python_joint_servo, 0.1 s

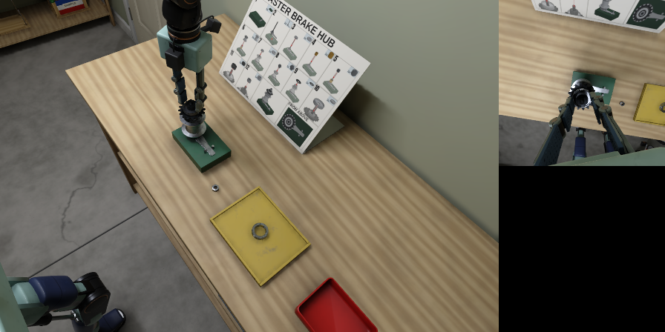R joints -33 44 -24 76 19 64 163, 591 191 1016, 0 1 -100, 40 -91 -1, 37. Torso joints 413. Base. Camera 317 -296 1573, 40 37 -84, 77 -64 8
arm.servo_j([-0.570, 0.773, -0.410, 1.324, 0.330, 1.109, 2.842])
arm.gripper.move(0.037)
torso.move(0.413)
base.move(0.000, 0.000, 0.000)

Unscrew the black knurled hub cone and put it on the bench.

arm.servo_j([-0.570, 0.774, -0.410, 1.323, 0.330, 1.109, 2.842])
arm.gripper.move(0.000)
